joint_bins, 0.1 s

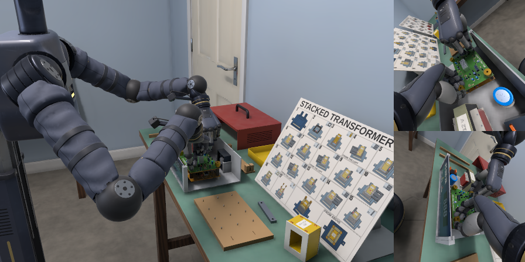R joints 36 40 -44 114 65 -72 -16, 458 -103 890, 0 -1 -100, 39 92 -1, 8, tips 13 35 123, 24 58 124, 6 58 124, -9 40 59, -21 40 54. L joints 52 23 -55 87 74 -73 -35, 532 15 890, 0 2 -100, -12 99 2, 8, tips 16 -35 124, 23 -58 125, 5 -57 124, -10 -40 60, -21 -40 55. Torso joints 707. Base. Camera 244 -1076 1397, 22 90 -37, 97 -24 -2

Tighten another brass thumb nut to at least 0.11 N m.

121 124 130 138 99 119 166 0 128 129 128 128 128 128 128 128 128 128 128 128 128 128 127 135 120 125 110 141 112 92 0 127 129 128 128 128 128 128 127 129 128 128 128 128 127 127 128 128 128 128
